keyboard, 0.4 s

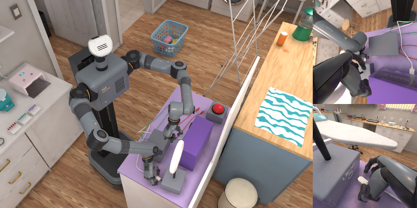R 15 1561 668, 48 87 -8, -32 9 -94, 20, tips 17 21 107, 26 72 109, 6 44 75, -13 40 67. L 119 1304 803, 53 84 -12, 82 -48 33, 16, tips 17 -24 107, 26 -68 109, 6 -44 75, -13 -40 67. Base. Camera 2421, 0 78 63, 100 -1 0

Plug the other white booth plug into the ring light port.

R> d1 r1 s2 i2 e9
